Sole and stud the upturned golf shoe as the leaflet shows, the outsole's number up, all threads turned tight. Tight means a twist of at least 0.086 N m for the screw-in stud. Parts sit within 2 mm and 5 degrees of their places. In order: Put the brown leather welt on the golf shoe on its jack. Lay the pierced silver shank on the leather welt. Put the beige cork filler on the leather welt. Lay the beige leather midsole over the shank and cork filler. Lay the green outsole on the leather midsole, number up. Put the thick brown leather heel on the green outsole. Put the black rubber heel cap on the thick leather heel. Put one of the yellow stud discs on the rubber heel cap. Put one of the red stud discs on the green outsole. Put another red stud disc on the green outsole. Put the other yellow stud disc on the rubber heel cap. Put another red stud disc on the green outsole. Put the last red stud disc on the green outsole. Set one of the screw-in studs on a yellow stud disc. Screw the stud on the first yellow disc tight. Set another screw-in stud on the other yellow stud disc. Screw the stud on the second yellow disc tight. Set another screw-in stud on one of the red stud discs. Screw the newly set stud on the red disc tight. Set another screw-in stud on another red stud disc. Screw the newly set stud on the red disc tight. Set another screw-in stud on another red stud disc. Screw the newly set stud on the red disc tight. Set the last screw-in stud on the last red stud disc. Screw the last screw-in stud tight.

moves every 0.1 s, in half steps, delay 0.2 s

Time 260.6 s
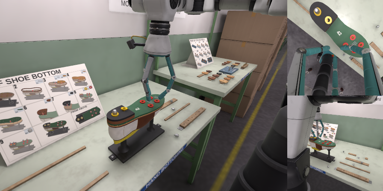C527 R515563369499600500547501588038t500475699i522513699m478513699e559481444

R582530531501414498500
R577542529501414498500
R571552527501416498500
R564562523503416499500e540524532
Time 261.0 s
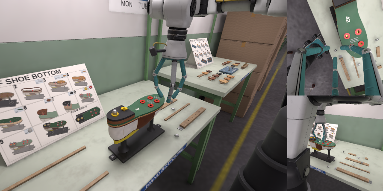C527 R530567375499600500499500600038t500475699i522513699m478513699e567483453

R556570520502416501500e536522526
R549582516500416500500
R543590516501416498500
R538602512501414498500
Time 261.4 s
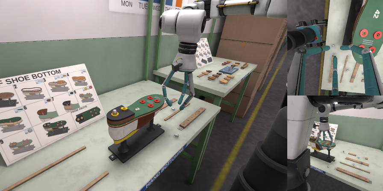C527 R540578380499600500451499587038t500475699i522513699m478513699e574487459

R530610510500416500500
R521616507500422500500
R515614505500432500500
R510598501500454500500
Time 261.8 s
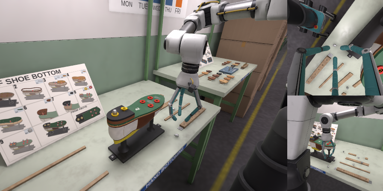C527 R546596382500600500415500553038t500475699i522513699m478513699e577494460

R507576498
R503544497
R503520499
hold
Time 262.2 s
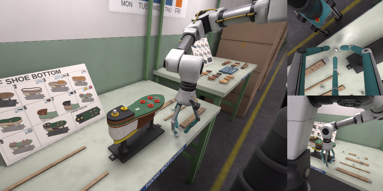C527 R548613383501600500404501529038t500475699i522513699m478513699e577504458

hold
hold
R504506501502508501500t500502500i498499500m502499500
R505514504502516501500t500504500i496498500m504498500e507506504
R507524504500518500500e510512503
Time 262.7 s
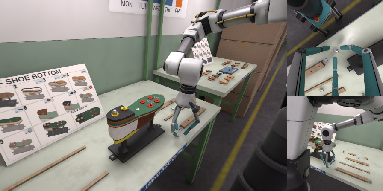C527 R548614383500600500404500530038t500475699i522513699m478513699e577504458

R506526502500512500500t500499500i501500500m500499500
R504528499500506500500t500504499i495497498m505497498
R503526499t500501500i499499500m501499500
Ri497498500m503499500
